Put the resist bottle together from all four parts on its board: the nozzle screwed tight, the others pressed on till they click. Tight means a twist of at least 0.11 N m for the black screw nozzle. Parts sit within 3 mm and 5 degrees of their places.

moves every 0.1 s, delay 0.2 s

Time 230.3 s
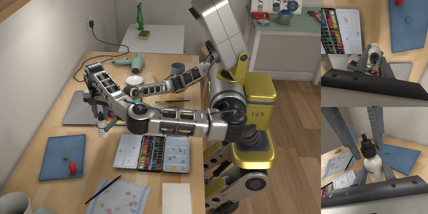C537 R436712493445531422418499557041e522711579 L438699496500600500402500519035e483655441

L500500500500442500500e500499500
L500500500500442500500
L500500500500443500500
L500500500500443500500
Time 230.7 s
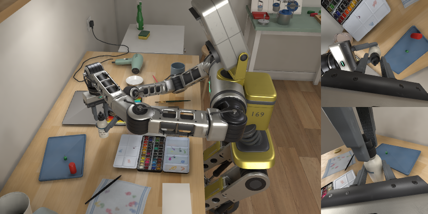C537 R436712493445531422418500557041e522711579 L438699496500600500421500439035e483655441

L500500500499442500500e501498500
L500500500499442500500
L500500500500443501500
L500500500500443501500
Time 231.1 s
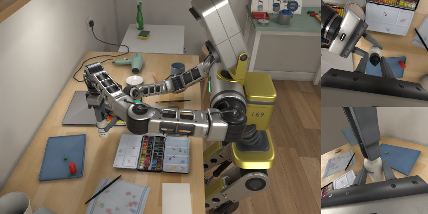C537 R436712493445531422418499557041e522711579 L438699496500600500493500400035e483655441

L500500500500443500500e500498500
L500500500500446500486
L500500500500466500500
L501500500500487500500
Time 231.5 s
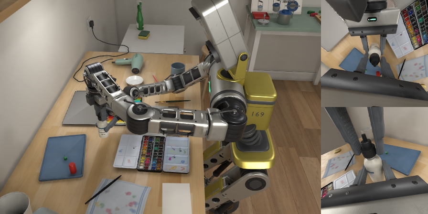C537 R436712493445531422418499557041e522710579 L438699496500600500569500428035e483655441

hold
L500499500500504500500
L500500500500524500493
L500500500501545500504
